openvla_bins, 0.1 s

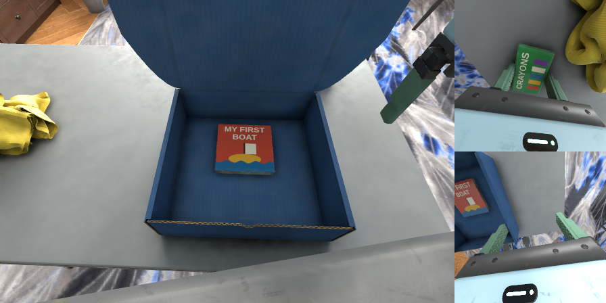R 268 -50 287, 0 54 84, 100 2 -2, 100. L -497 89 415, 0 54 84, 56 -70 45, 59. Base. Head -9 57. Camera 409, 0 -54 -84

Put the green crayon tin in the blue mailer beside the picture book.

128 128 128 128 128 128 232 129 124 121 128 128 128 124 128 128 128 128 128
